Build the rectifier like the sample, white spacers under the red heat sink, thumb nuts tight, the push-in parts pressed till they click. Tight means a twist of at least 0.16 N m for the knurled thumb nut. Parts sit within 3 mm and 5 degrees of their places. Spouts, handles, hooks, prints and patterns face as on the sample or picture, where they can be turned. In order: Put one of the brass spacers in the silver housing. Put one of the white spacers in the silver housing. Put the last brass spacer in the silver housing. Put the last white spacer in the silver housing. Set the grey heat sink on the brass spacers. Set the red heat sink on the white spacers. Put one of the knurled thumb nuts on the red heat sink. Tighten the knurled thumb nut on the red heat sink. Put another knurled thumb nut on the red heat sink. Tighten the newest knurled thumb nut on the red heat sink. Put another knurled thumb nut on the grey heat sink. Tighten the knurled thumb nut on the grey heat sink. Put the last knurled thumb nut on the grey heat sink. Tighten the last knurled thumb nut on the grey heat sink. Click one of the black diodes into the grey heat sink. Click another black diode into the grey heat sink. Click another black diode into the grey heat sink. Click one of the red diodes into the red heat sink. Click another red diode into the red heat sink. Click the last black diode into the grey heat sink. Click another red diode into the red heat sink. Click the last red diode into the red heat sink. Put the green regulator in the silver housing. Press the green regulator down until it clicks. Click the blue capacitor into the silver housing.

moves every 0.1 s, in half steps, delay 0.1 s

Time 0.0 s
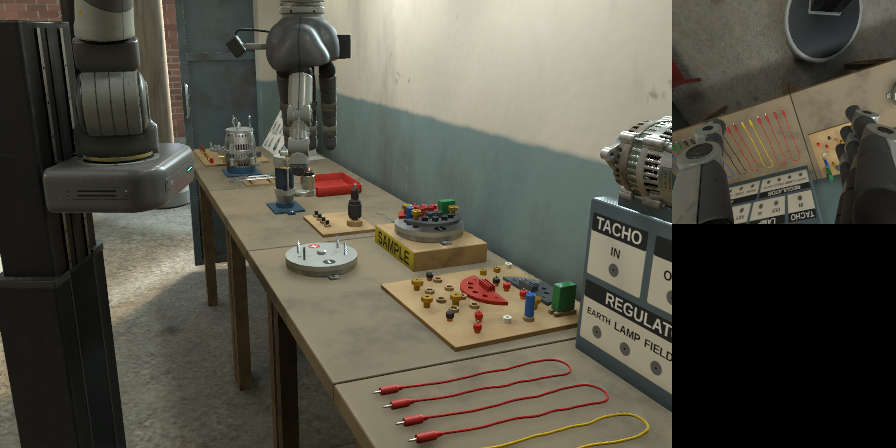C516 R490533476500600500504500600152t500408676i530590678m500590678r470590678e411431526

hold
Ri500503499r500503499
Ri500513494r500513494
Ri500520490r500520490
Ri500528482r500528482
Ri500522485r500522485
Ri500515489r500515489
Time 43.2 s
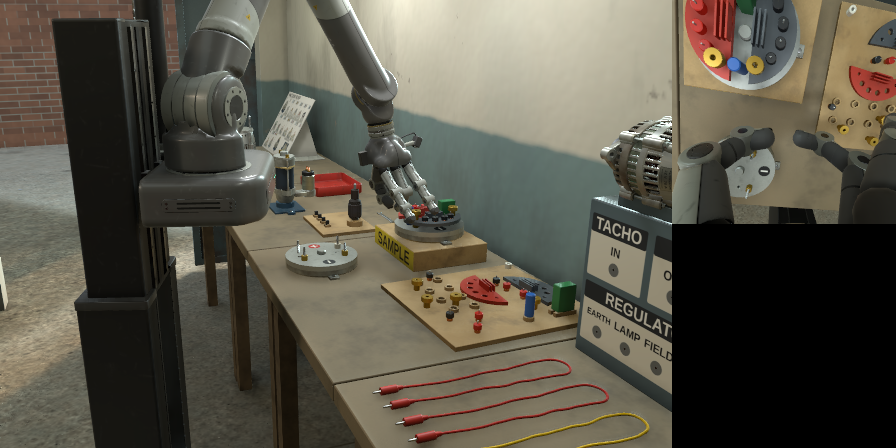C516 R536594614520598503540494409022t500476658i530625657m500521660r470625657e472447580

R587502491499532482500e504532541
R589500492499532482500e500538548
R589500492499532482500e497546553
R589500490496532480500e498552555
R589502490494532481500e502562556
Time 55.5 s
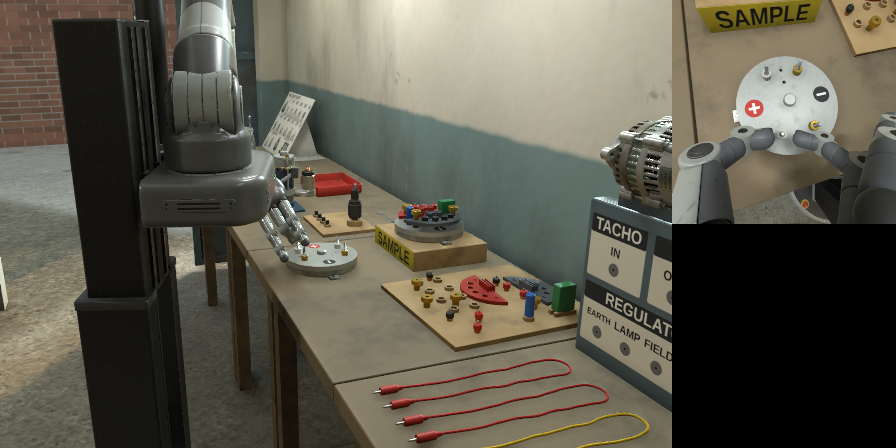C516 R476613622556583497504493400021t500476658i530622659m500521660r470617663e435462601

R500456500i500503497r500507494
R500474500
R500486500
hold
hold
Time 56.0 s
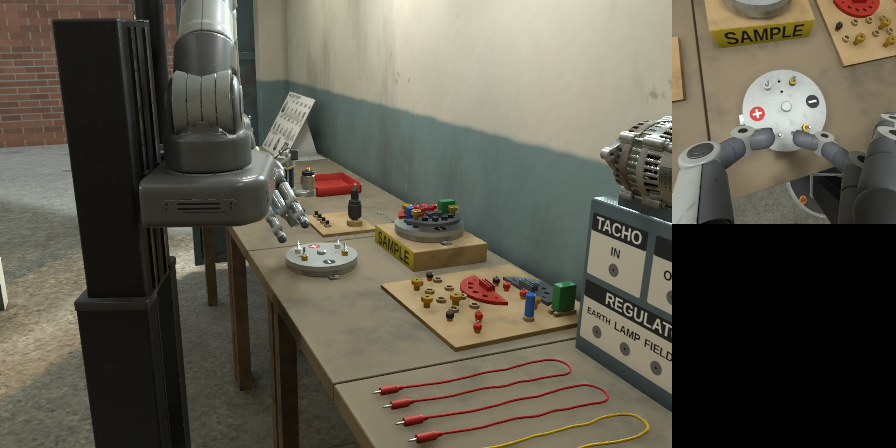C516 R476604622556583496504493400021t500477658i530622659m500521660r470625657e438453593

hold
hold
Rt500492508m500508508
Rt500474518m500529518
Rt500449520m500547519
Rt500443512m500554511
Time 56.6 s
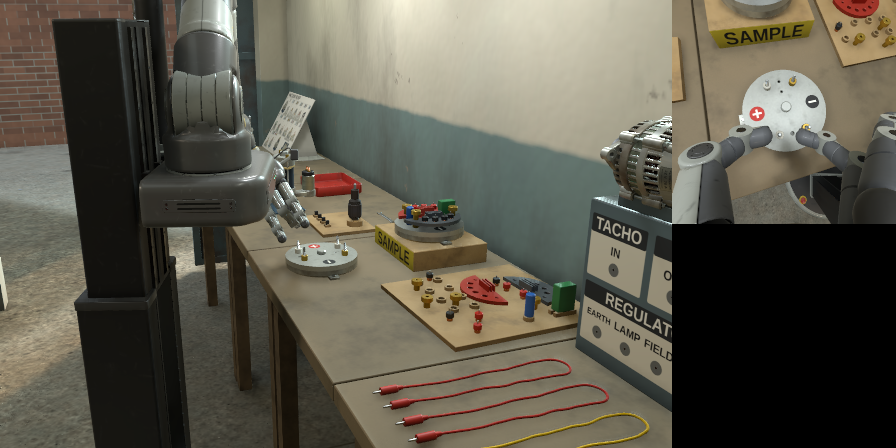C516 R476604622556583496504493400052t500463670i530622659m500538674r470625657e438453593

Rt500453502m500539502
Rt500473496m500525497
hold
hold
R500484500t500502499i500503497m500497499
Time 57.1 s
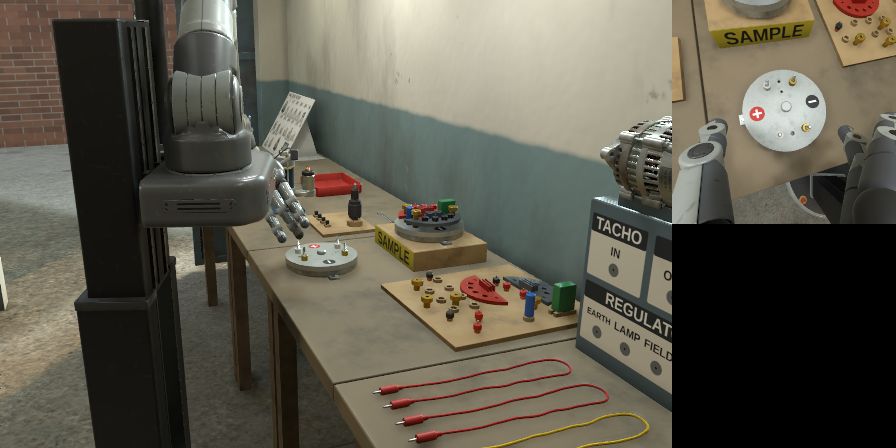C516 R476604622556583496504493400152t500409677i530622659m500589679r470625657e438453593

R504472499t500511500m500488500
R522474489501506502500
R543482483500512506500t500510499i500503497m500489499
R559490480500516508500t500508499m500489500
R567494474502518508500t500507499m500489500
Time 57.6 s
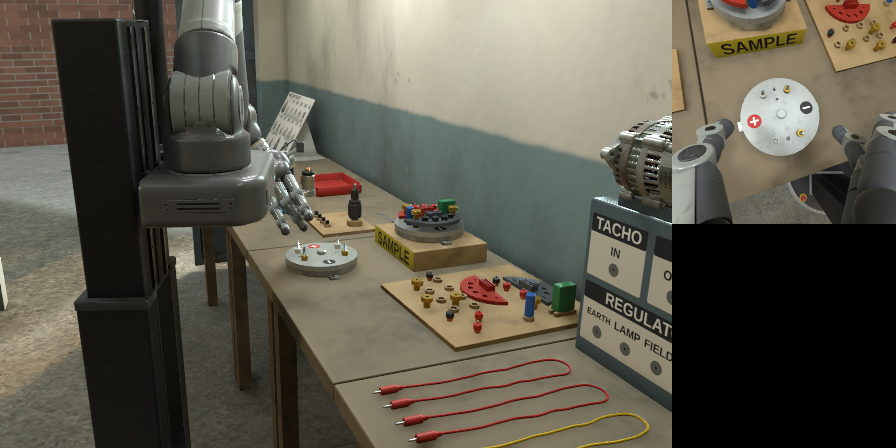C516 R481599620554584494500493400134t500419677i530621660m500577678r470625657e443449588

R569496471502520508500t500506500m500488500
R569498473501520510500t500507500m500488500
R570500475503520510500t500508500m500488500
R569500473502520508500t500508500m500488500
R567498474502518508500t500509500m500488500
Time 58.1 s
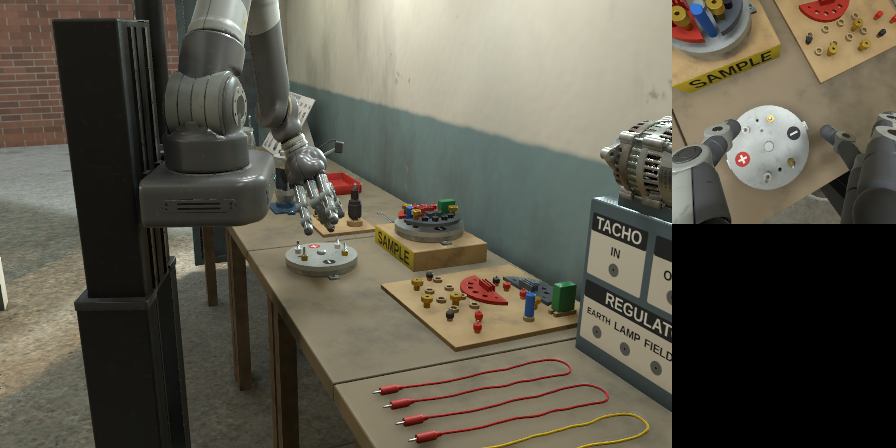C516 R500599613545588486482494402106t500429676i530621660m500559678r470625657e457447584

R567498474505518509500t500509500m500488500
R569500473505520509500t500509500m500488500
R569500473504520507500t500510500m500488500
R570498475504518507500t500510500m500488500e547502482
R569498473504518507500t500510500m500488500e548504479
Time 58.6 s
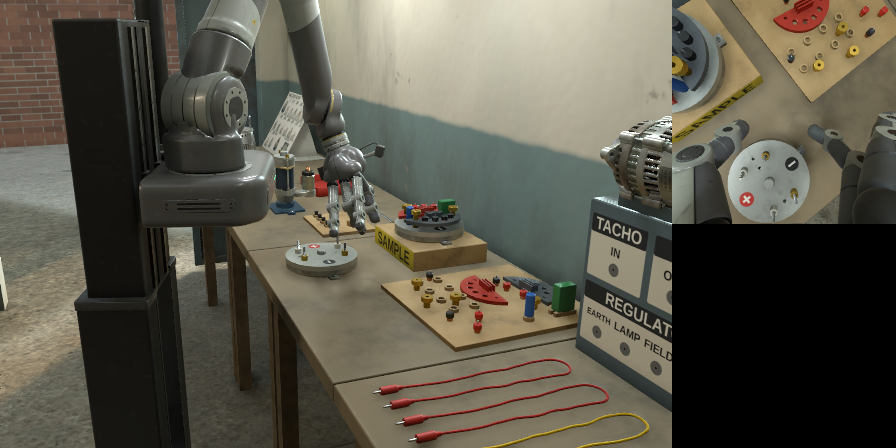C516 R520599604533592482462495407074t500443676i530621660m500540678r470625657e474447578

R569500473504518507500t500510500m500488500e551506476
R567500472505518509500t500511500m500494500
R567500474507520508500t500512500m500495500e561508461
R569500473506520507500t500512500m500496500e567510453
R569500471506518507500t500513500e569514446
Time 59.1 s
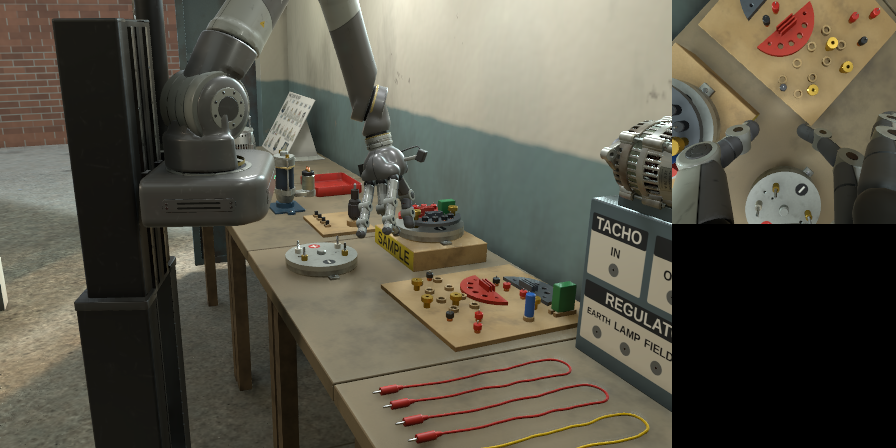C516 R539598597523596481446496416047t500457676i530621660m500527678r470625657e491449568

R569498471508518506500t500513500e568516440
R569498473508520506500t500502499m500497499e565520437
R567500474508520506500t500504498i500502498m500493498r500498502e563524437
R567500474508518506500t500502500i500504496m500499500r500500499e558526437
R569500471507518504500t500505499i500503497m500497499r500499500e556530435
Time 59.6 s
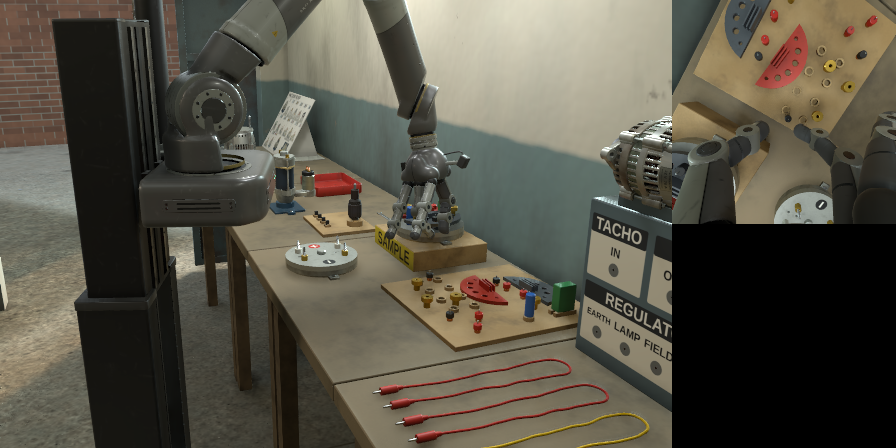C516 R558598589513598484432497427030t500468675i530620661m500521677r470624658e509455551

R569500471507518504500t500507499i500500499m500494498r500497502e553536434
R569500471507518504500t500502500i500505496m500503501r500503497e551538433
R567500472507518504500i500505495m500501501e547542434
R567502472509520503500t500501501i500507494m500506502e543546435
R567504474509520503500e542552437
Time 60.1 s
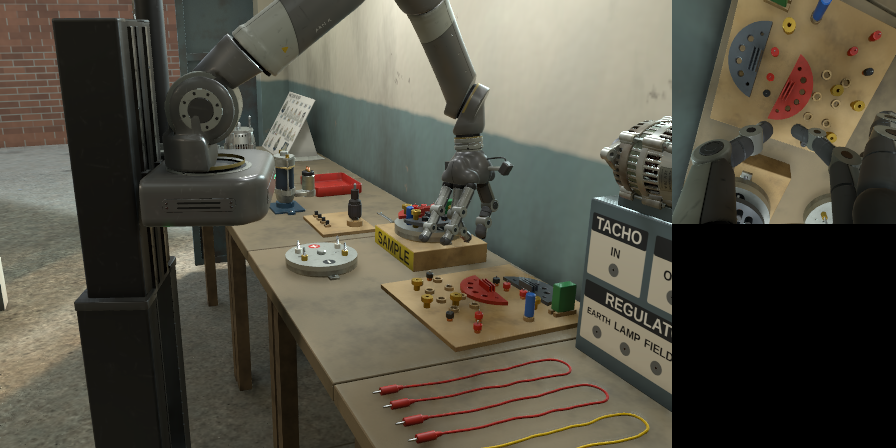C516 R576598582507599488421498439025t500473675i530620661m500521677r470619662e521464536

R567506474509518503500r500503497e539556440
R567514472509518503500e538562445
R563522473509518502500e535568450
R558534477507516502500r500506494e530564468
R551542481507514502500e525558484
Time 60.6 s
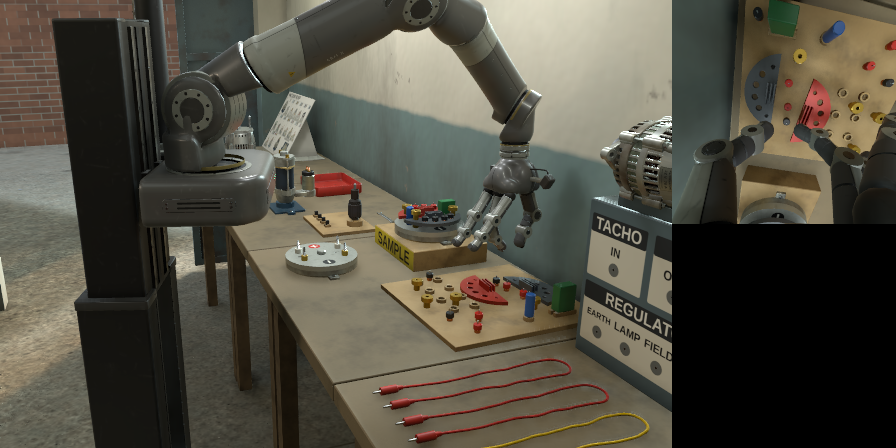C516 R594601575501600496411499454027t500474676i530625657m500524678r470618663e531481520

R536544487504510499500e519552486
R521542492504506499500e516548483
R509530495e509530489
R502520499e503512497
R499510502e501502502
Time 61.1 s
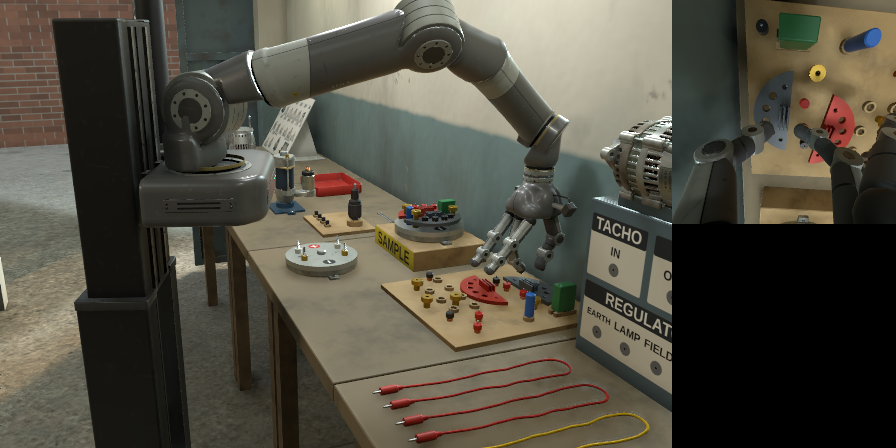C516 R603612571499600500408499462027t500474676i530625657m500524678r470619662e537495516

hold
R500500500
hold
hold
R498510501500502500500
R498522499500504500500
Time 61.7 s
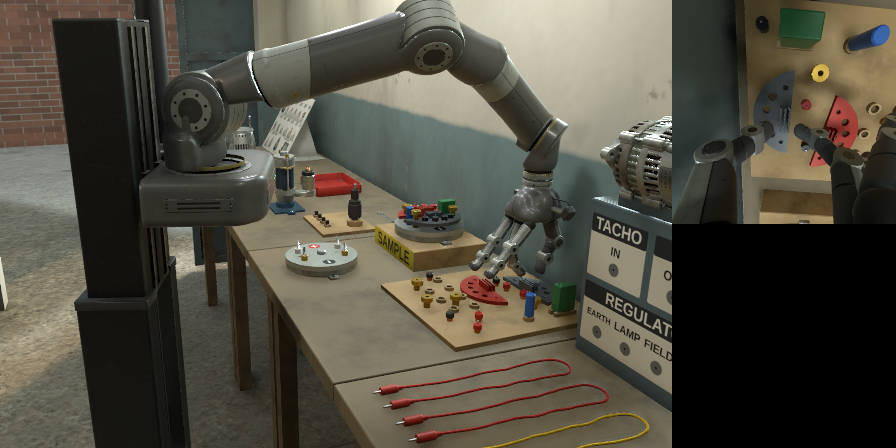C516 R603614571500600500408500462027t500474676i530625657m500524678r470619662e537495517

R499526498
R500524500
R500520500499502498500
R500514500t500504500m500496500
R498508501500500500500t500505500m500495500
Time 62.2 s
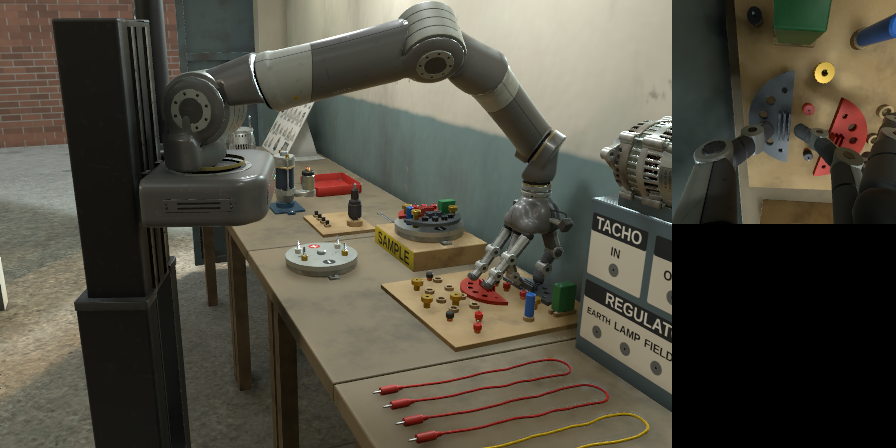C516 R603620571500600500407500464026t500474676i530625657m500524678r470619662e538499518

R500504500t500505500m500495500
R500502500t500505500m500495500
Rt500505500m500495500
Rt500505500m500499500
Rt500501500m500498499
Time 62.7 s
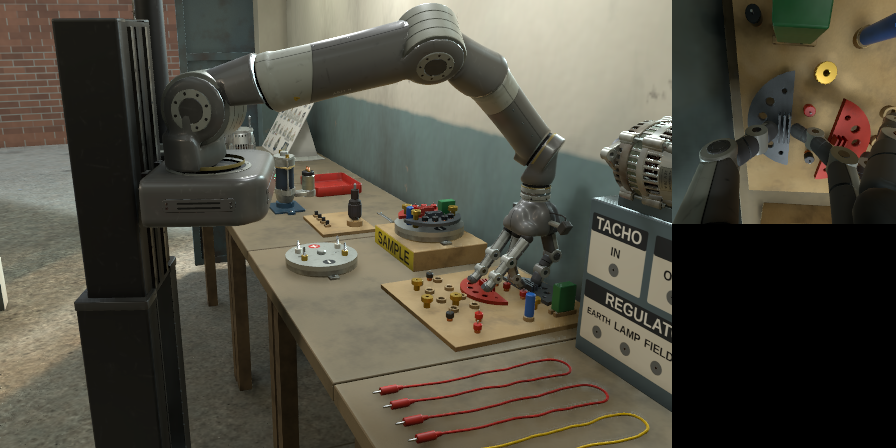C516 R603621571500600500407500464015t500480676i530625657m500518679r470619662e538499518

Rt500506497i500498501m500489495r500504496
Rt500512495i500495505m500478491r500501500
Rt500516493i500492506m500473488r500496503
Ri500492506r500494505
Rt500516493i500492506r500492506
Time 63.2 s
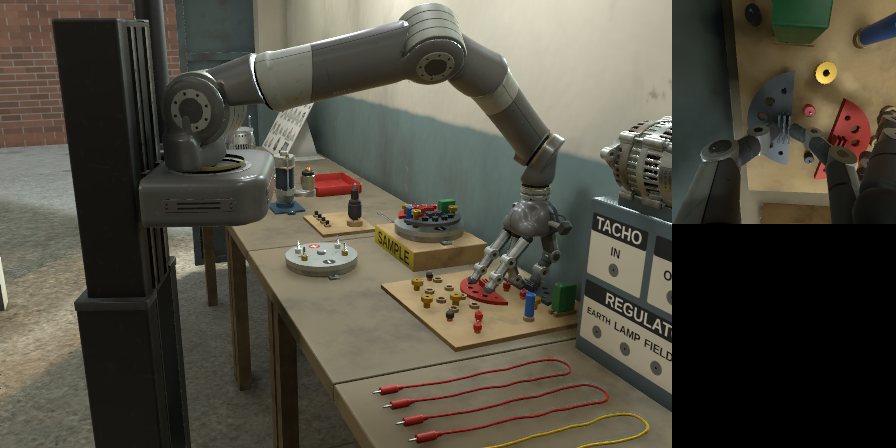C516 R603621571500600500407500464011t500482675i530618662m500516678r470617664e538499518

Ri500492505r500492505
Ri500492505r500494504
R500496500i500492505r500494504
R498476501i500492505r500493504
R492450502500504500500i500492505r500495503
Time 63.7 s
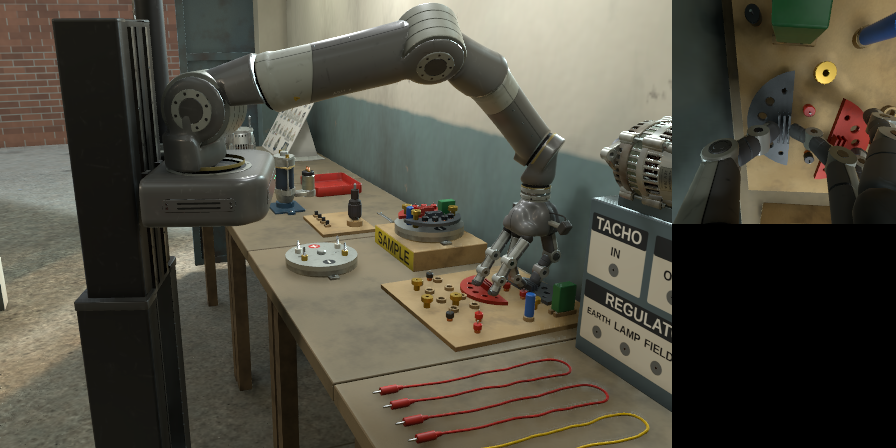C516 R603621571500600500407500464011t500482675i530607670m500516678r470607671e538499518

R472432511500512500500i500492504
R447426520500520500500i500492504r500497501
R429440528500530500500
R418458533498536501500e469430514
R412478535499536502500i500498501r500496502e471442521
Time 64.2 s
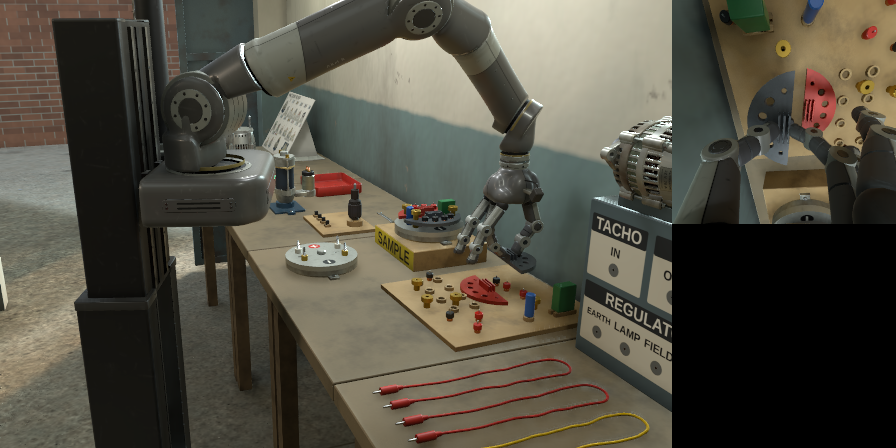C516 R590604576501600500402501483011t500482675i530596676m500516678r470600674e532482518

R412490535501536502500
R410496535501536502500
R410498535501536502500
R412500535501536502500
R414498534500536500500
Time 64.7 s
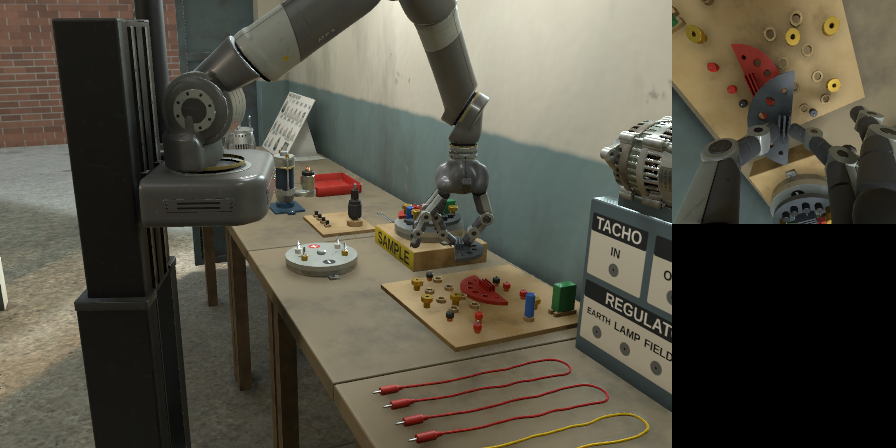C516 R565602586500600500402500518011t500482675i530595676m500516678r470596676e523467526

R414498532498536501500
R412498533499536502500e473474535
R412498535501536502500e477480528
R414498534500536500500e472476538
R410498535500536500500e464474548
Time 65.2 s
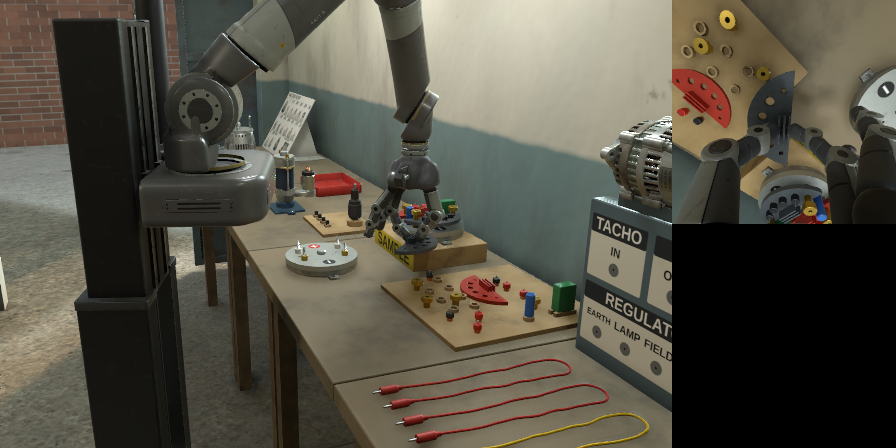C516 R540602596500600500414500552011t500482675i530595676m500516678r470596676e514457538

R410498535501536502500e459474552
R414498534501536502500e457478552
R414500532500536500500e457480551
R412500533500536500500e455482551
R412498535500536500500
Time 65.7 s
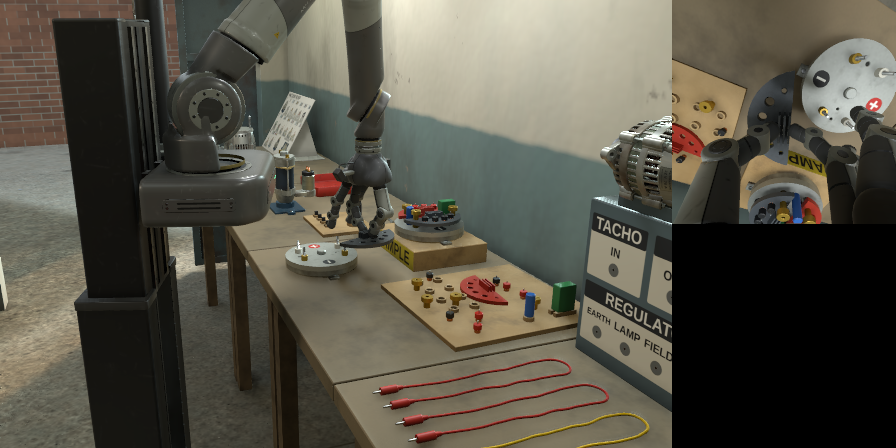C516 R515602605500600500438500578011t500482675i530595676m500516678r470596676e503450552

R412500535501536502500
R416502533501534502500
R435510526500526500500
R455514516500518500500e470504540
R477512507501510502500e485506525
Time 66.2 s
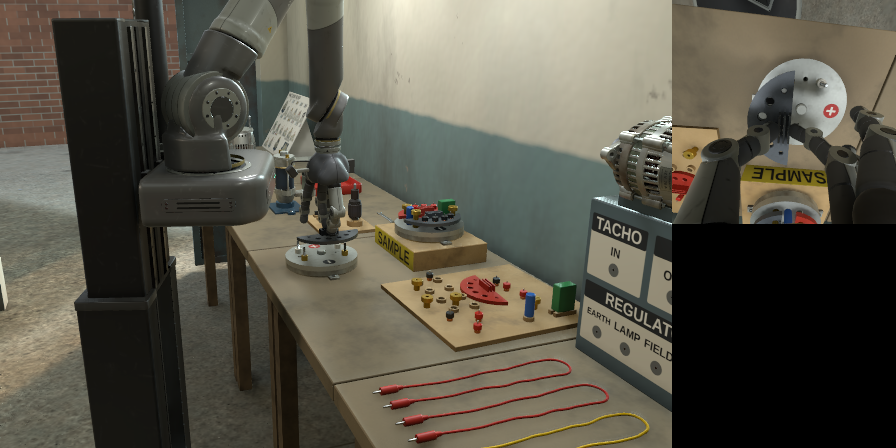C516 R494604614500600500464500593011t500482675i530595676m500516678r470596676e490447567

R494508502e499506511
Re502504501
hold
hold
hold
R502502499
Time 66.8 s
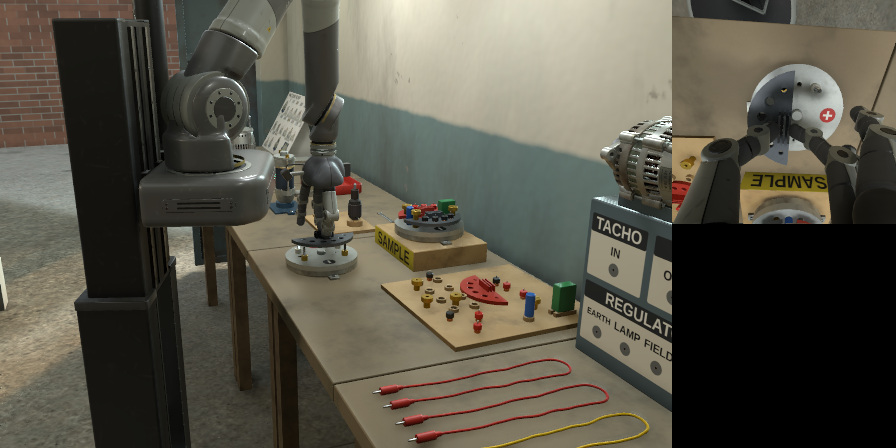C516 R492605614500600500467500594011t500482675i530595676m500516678r470596676e488448570

R500504500
R499506498
R499506498
R499508498
R500510500
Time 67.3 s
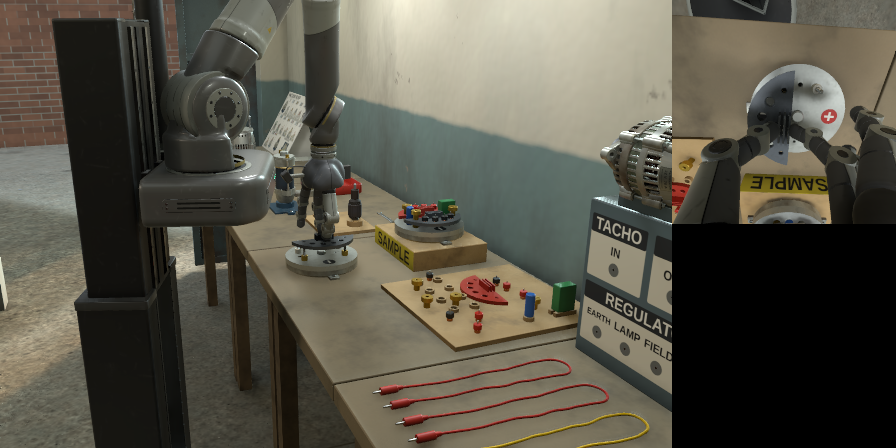C516 R492607614499600500467500594011t500482675i530595676m500516678r470596676e488449571

R500510500
R500510500
R500512500
R500514500
R500512500
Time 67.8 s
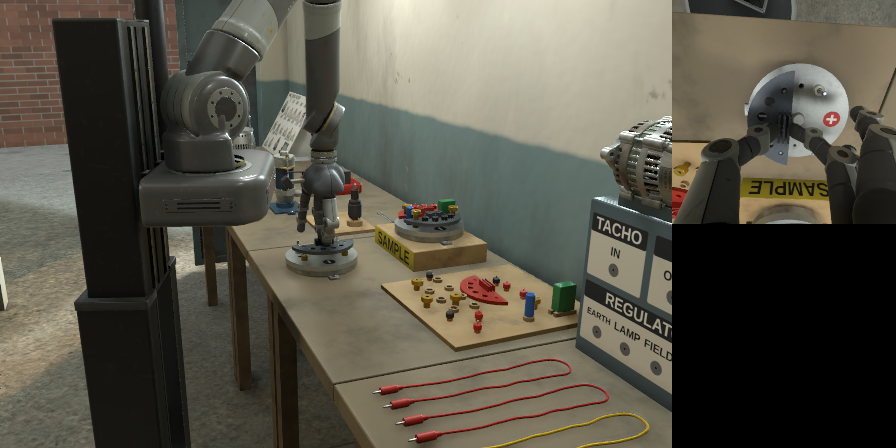C516 R492610614499600500467500594011t500482675i530595676m500516678r470596676e489451574

R500508500
R499506498
hold
R500500500
hold
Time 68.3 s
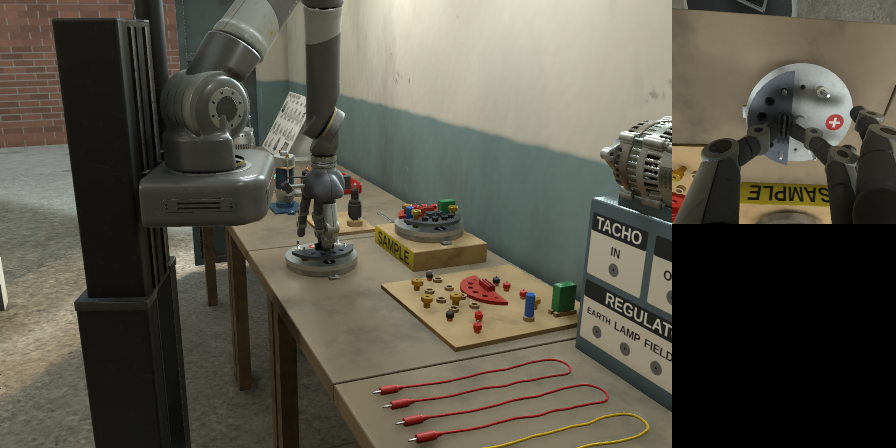C516 R492613614500600500467500594011t500482675i530595676m500516678r470596676e489453576

hold
R500500500t500512495m500481492r500499500
Rt500504499m500493498
Rt500499500m500501500r500501500
Rt500498500m500502500r500501500
Rt500497500m500503500
Rt500497500m500503500
Rt500497500
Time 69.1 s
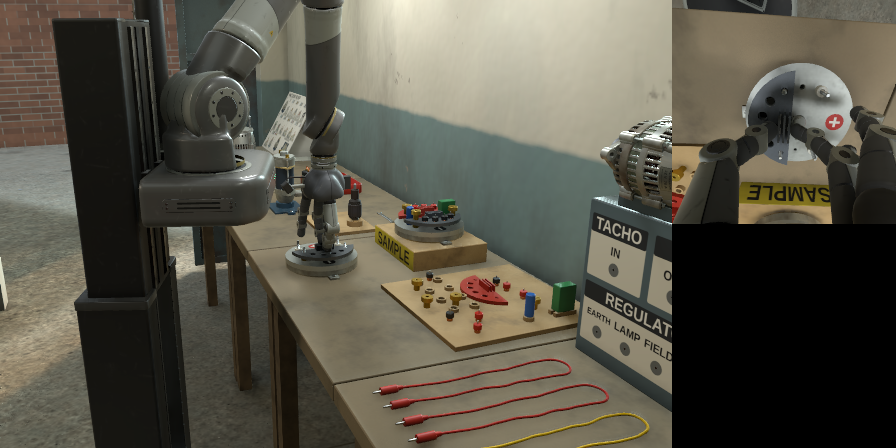C516 R493613614500600500467500594017t500479676i530595676m500519678r470597676e489453576

Rt500498499
hold
Rt500499499
hold
hold
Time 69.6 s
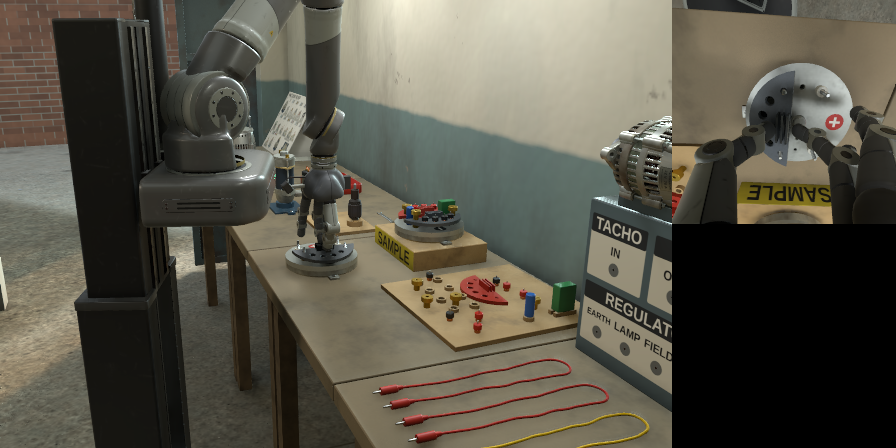C516 R493613614500600500467500594022t500476675i530595676m500521678r470597676e489453576

hold
Rt500501500
R501496498
R505476496500496500500
R514458492500492500500i500505497m500501500r500505497
R538460480500482500500t500499501i500516491r500515491
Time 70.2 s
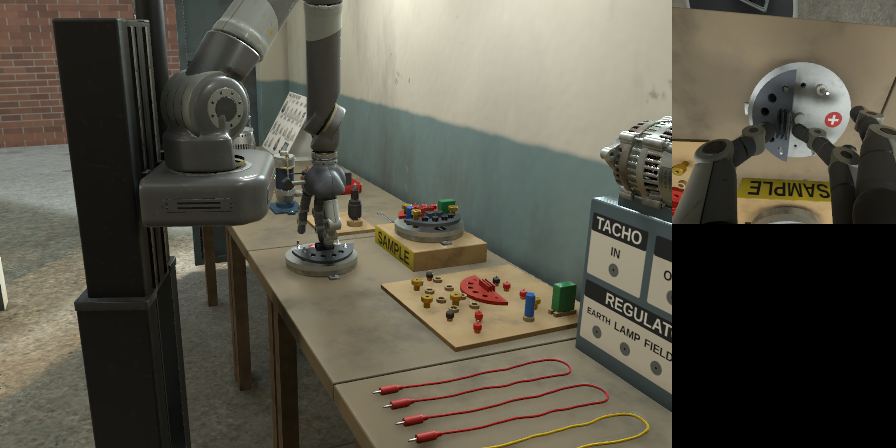C516 R493609614500600500464500593022t500476675i530595676m500521678r470597676e489451574

R562472471500470500500i500520488m500502500r500517490
R576484467500466500500i500519488r500518488
R575494463500464500500i500515489r500514489
R573500464500464500500i500509493r500510492
R575500465500464500500i500506495r500507494
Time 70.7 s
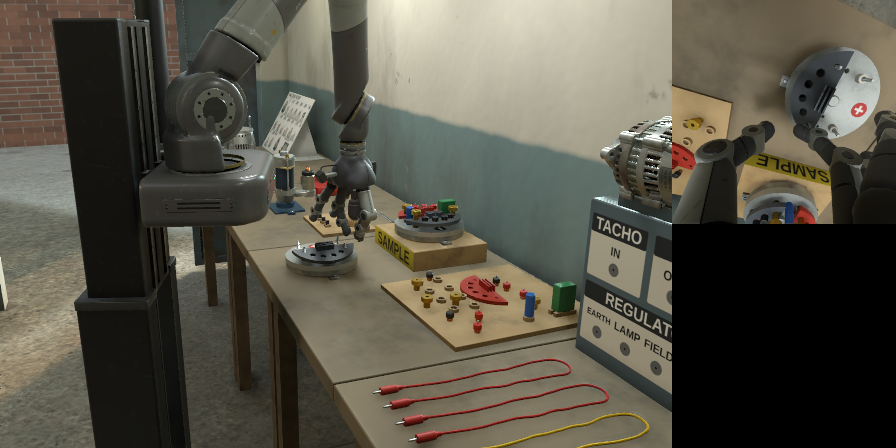C516 R513604604500600500436500577025t500475676i530621660m500523678r470621660e501450555

R575500465500464500500i500504497
R575500465500464500500
R575500465500466500500
R575500465499466498500
R575500465499464498500
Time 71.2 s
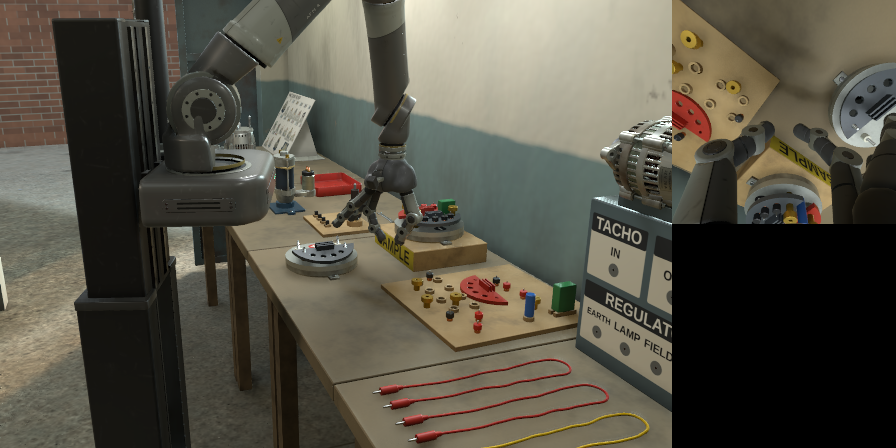C516 R533604596499600500415499553025t500475676i530625657m500523678r470624657e510454543

R575500465500464500500
R575500463500464500500
R575500465499464498500e530532447
R573500466499466498500
R575502465499466498500
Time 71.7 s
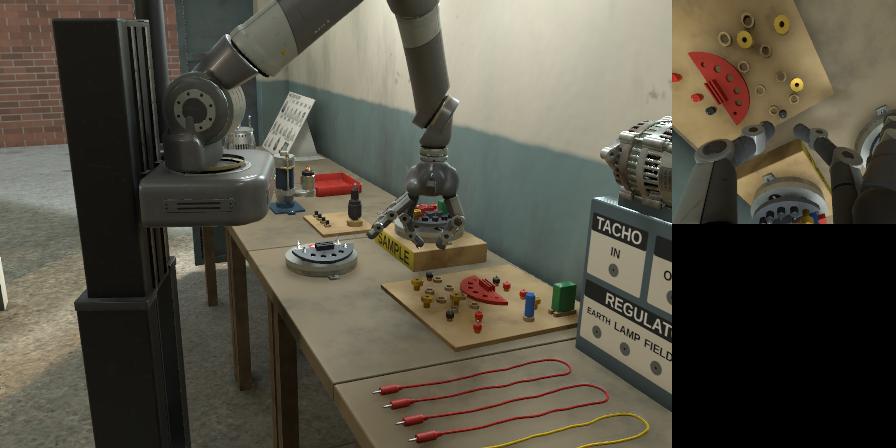C516 R554604586500600500402500520025t500475676i530625657m500523678r470624657e519462528

R575502465500464500500
R573504466500464500500
R573516466501464498500
R569528467501466498500
R551538474499476498500
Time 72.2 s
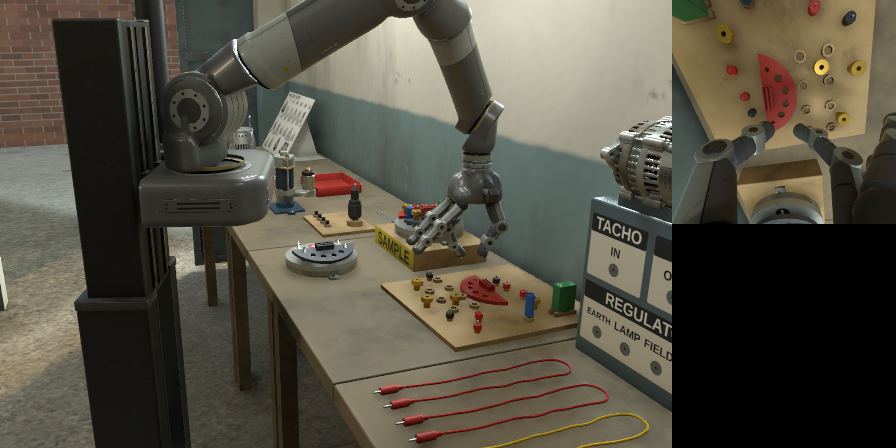C516 R574606576500600500401500485025t500475676i530625657m500523678r470624657e527473516

R528540488499488498500
R511528497499496498500
R502514499
hold
hold
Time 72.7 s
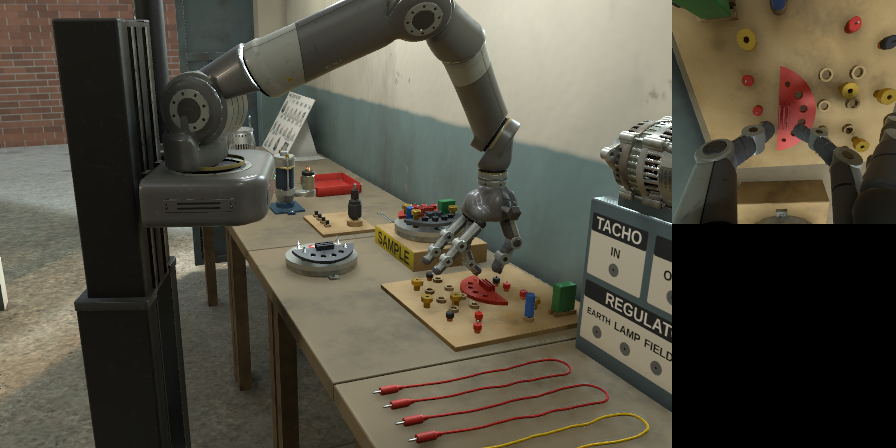C516 R580614573500600500403500476025t500475676i530625657m500523678r470624657e531482514

hold
R500510500
R498522501500498500500
R498526501
R500524500
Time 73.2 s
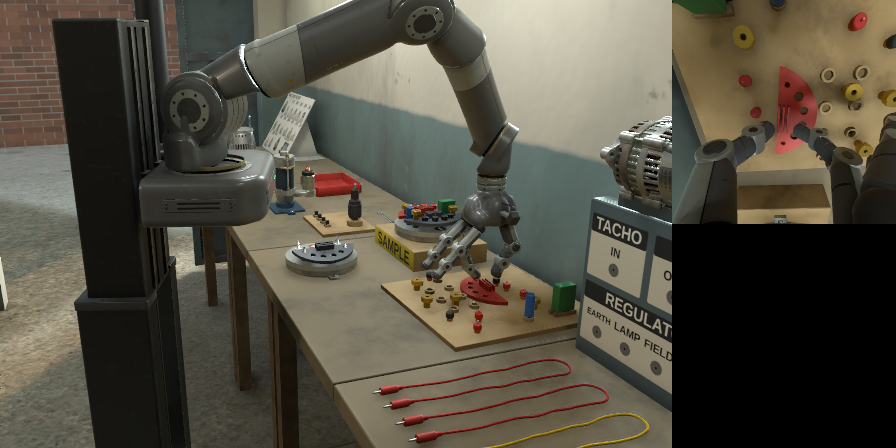C516 R580617573500600500403500475025t500475676i530625657m500523678r470624657e532484514

R500518500
R500514500t500504500m500495500
R500510500t500505500
Rt500505500m500495500
Rt500505500m500495500
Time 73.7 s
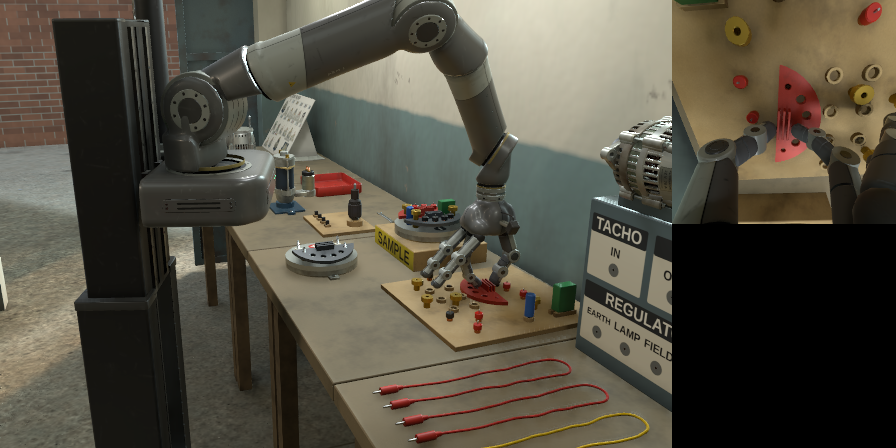C516 R580621573500600500403500475018t500478676i530625657m500519678r470624657e534487515

Rt500499500m500495500
Rt500499500m500495500
Rt500504499i500499501m500495498r500500501
Rt500512496i500495504m500486494r500495505
Rt500518493i500493506m500478489r500493506
Rt500518492i500493506m500476488r500491508
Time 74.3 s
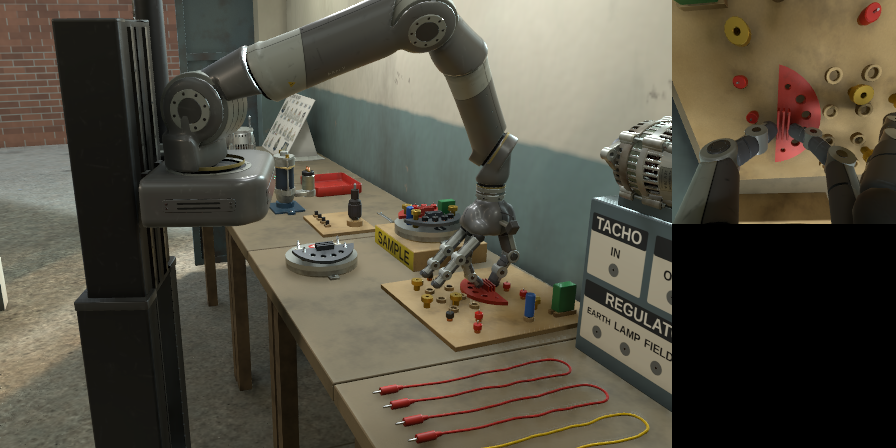C516 R580621573500600500403500475013t500480676i530624658m500515678r470624657e534487515

Rt500518492i500492506m500475488r500492507
Ri500492506r500492506
Rt500517493i500492506r500493505
Ri500492505r500495504
R500496500i500492505
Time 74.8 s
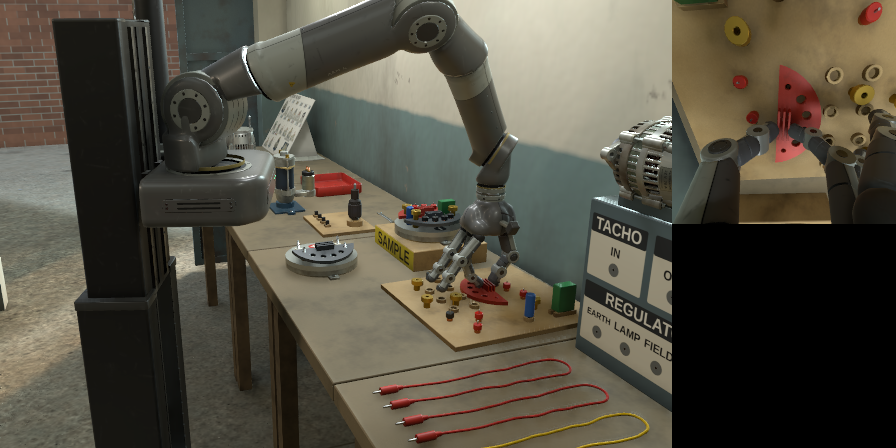C516 R580621573500600500403500475011t500481675i530612667m500515677r470609669e534487515

R498476501500502500500
R493450504500504500500i500493504
R473432514500512500500r500499500e474448497
R452428527500522500500
R435440540500530500500i500497501r500498501
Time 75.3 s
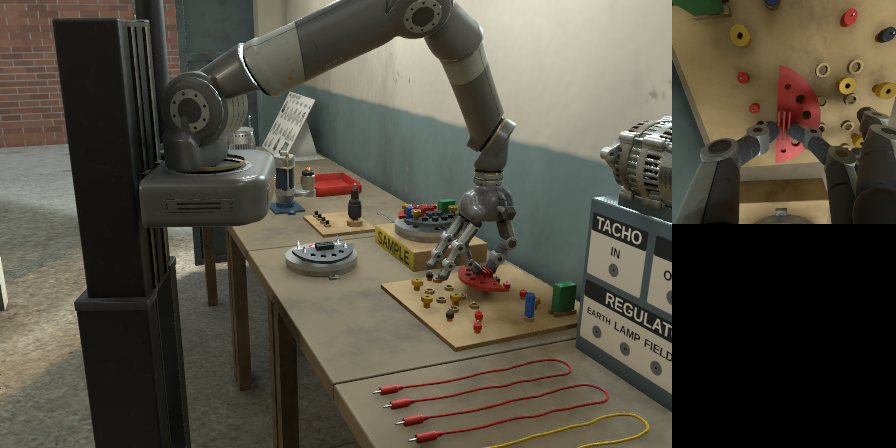C516 R577612575500600500402500480011t500481675i530601674m500515678r470608670e530480515

R424460548500536500500i500497501r500495503
R420480547501536502500i500497501r500494503
R422492546501536502500i500496501
R421496544499536502500i500497501r500496502
R420498547499536502500r500496502
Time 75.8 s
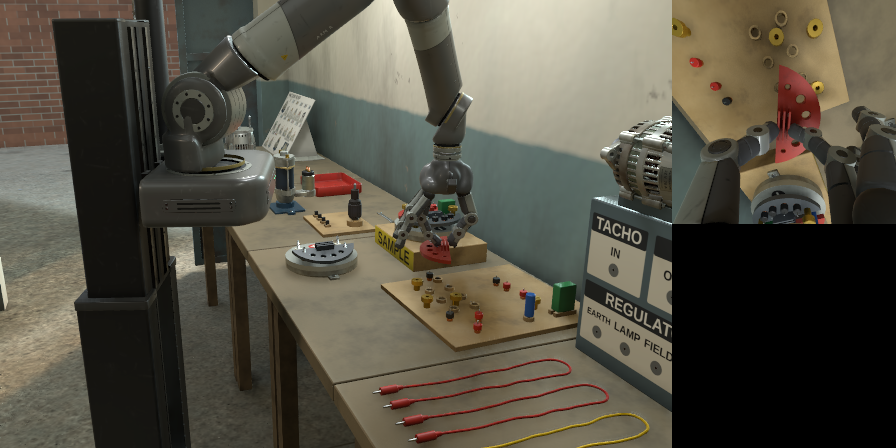C516 R557602587501600500401501513011t500481675i530596676m500515678r470601674e521464526

R420498547500536500500
R422498546500536500500
R422498546501536502500r500498501
R422500546501536502500
R422500546500538500500
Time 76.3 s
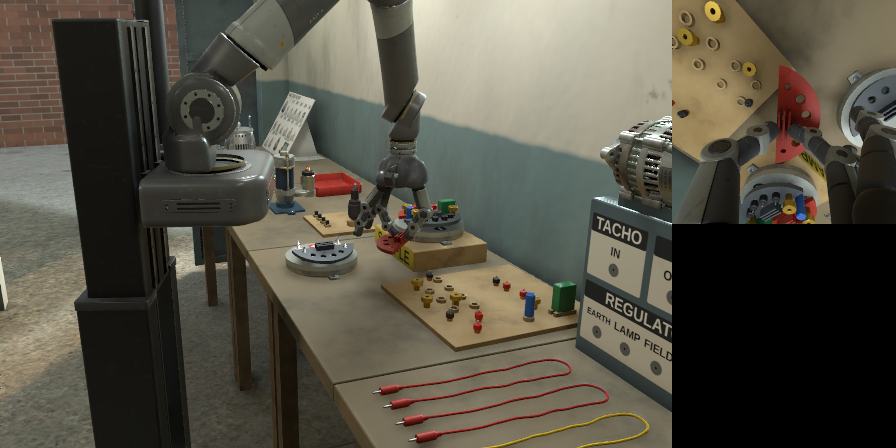C516 R535602600501600500412501547011t500481675i530595676m500515678r470597676e512456543

R422498546500538500500
R419498545501536502500
R422498546501536502500
R422498546500536500500
R422498546500536500500
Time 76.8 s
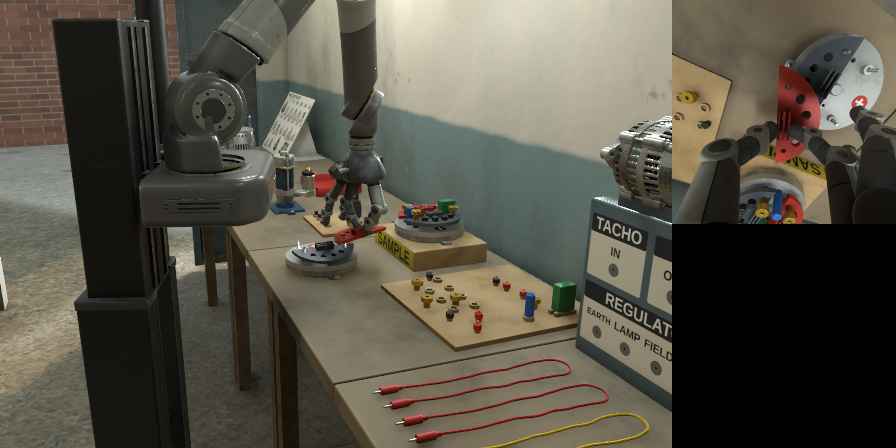C516 R513602613500600500434500575011t500481675i530595676m500515678r470596676e500451559

R422500546501536502500
R425504543501534502500
R441510534500526500500
R457514523500518500500
R479512513501510502500
